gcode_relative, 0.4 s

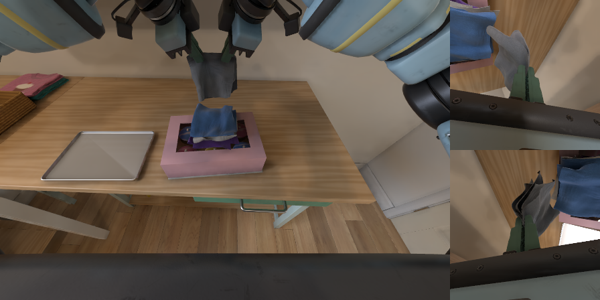R 618 -3 257, 51 33 -80, -84 -3 -55, 3. L 618 67 257, 53 -31 -79, 84 5 54, 2. Base. Head 0 52. Camera 202 0 407, 62 0 -79, 0 -100 0

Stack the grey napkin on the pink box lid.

T1 G91 G1 X8.2 Y1.0 Z-12.1 A0.1 B-2.4 C0.0 S1.0
T2 G91 G1 X6.8 Y0.8 Z-11.1 A-0.1 B-2.5 C-0.2 S0.1
